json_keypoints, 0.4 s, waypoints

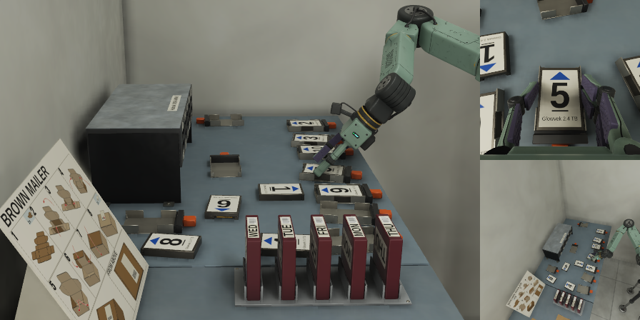R 672 105 31, 65 2 -76, 3 -100 0, 69. Base. Camera 498 1612 549, 23 -92 -32, -97 -24 0
{"arm": {"points": [593.7, 103.1, 121.9, 670.5, 150.0, 30.9, 673.4, 60.9, 31.0]}, "base": [0.0, 0.0, 0.000]}

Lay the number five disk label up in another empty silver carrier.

{"arm": {"points": [595.4, 103.3, 120.9, 671.2, 156.5, 29.3, 674.5, 55.1, 29.3]}, "base": [-0.1, 0.2, 0.000]}
